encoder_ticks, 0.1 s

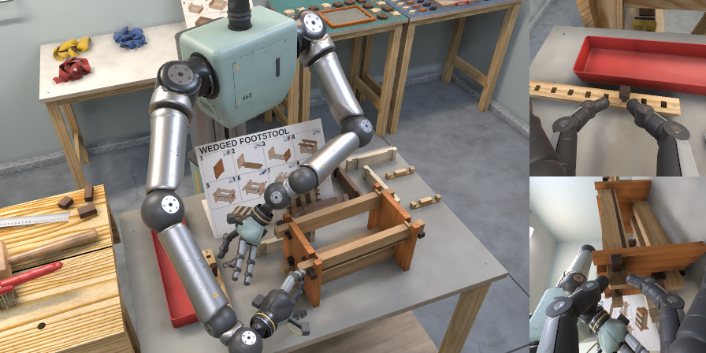R joints 61 44 -105 47 27 95 -105, 548 -245 1003, -24 97 -10, 4 -9 -99, 22, tips 0 -20 145, 23 102 129, 0 19 147, -23 102 129. L joints 50 -1 -84 88 -46 -17 134, 319 -315 945, -16 -73 -66, -95 29 -9, 21, tips 0 21 145, 23 -102 129, 0 -18 147, -23 -102 129. Torso joints 844. Base. Camera 1072 -790 1995, -58 49 -65, 66 75 -3
2746,2551,850,2584,2354,3133,855,22,0,-20,145,23,102,129,0,19,147,-23,102,129,2614,2034,1096,3049,1529,1850,3570,21,0,21,145,23,-102,129,0,-18,147,-23,-102,129,844,0,0,2048

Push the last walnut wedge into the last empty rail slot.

2746,2551,851,2583,2354,3134,855,23,0,-21,145,23,102,129,0,19,147,-23,103,130,2610,2030,1092,3041,1537,1851,3559,21,0,21,145,23,-102,129,0,-19,147,-23,-103,130,844,0,0,2048
